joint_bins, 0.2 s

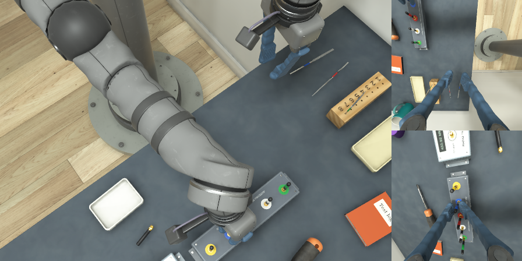R joints 68 -14 0 27 26 -101 123, 756 -65 69, 19 5 -98, -96 -18 -20, 14. L joints 80 32 -68 97 134 -136 24, 540 140 216, 0 0 -100, -100 0 0, 22. Camera 801 -167 821, -33 18 -93, 48 88 0

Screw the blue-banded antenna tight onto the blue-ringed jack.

127 129 121 130 134 128 72 28 128 128 128 128 128 128 128 45
